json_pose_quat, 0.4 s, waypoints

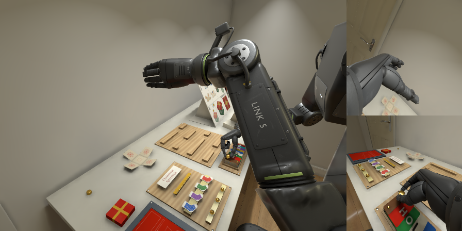R 335 14 857, -22 53 -82, 90 43 3, 5, tips 14 26 105, 13 50 106, 6 37 57, -8 35 50, -18 34 46. L 492 261 1223, 74 -61 -27, -64 -77 -1, 81, tips 13 10 103, 18 -89 104, 3 -89 105, -11 -90 102, -24 -88 86. Base. Camera 233 619 1296, 49 -76 -42, -84 -55 2
{"right": {"position": [0.335, 0.014, 0.857], "rotation": [0.245, -0.506, -0.809, -0.171], "gripper": 0.005, "thumb": [0.014, 0.026, 0.105], "index": [0.013, 0.050, 0.106], "middle": [0.006, 0.037, 0.057], "ring": [-0.008, 0.035, 0.050], "little": [-0.018, 0.034, 0.046]}, "left": {"position": [0.492, 0.261, 1.223], "rotation": [0.200, 0.748, -0.274, 0.571], "gripper": 0.081, "thumb": [0.013, 0.010, 0.103], "index": [0.018, -0.089, 0.104], "middle": [0.003, -0.089, 0.105], "ring": [-0.011, -0.090, 0.102], "little": [-0.024, -0.088, 0.086]}, "base": [0.000, 0.000, 0.000]}

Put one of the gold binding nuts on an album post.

{"right": {"position": [0.336, 0.014, 0.854], "rotation": [0.246, -0.507, -0.808, -0.171], "gripper": 0.000, "thumb": [0.014, 0.032, 0.103], "index": [0.014, 0.044, 0.104], "middle": [0.005, 0.037, 0.057]}, "left": {"position": [0.492, 0.260, 1.223], "rotation": [0.199, 0.747, -0.274, 0.571]}}
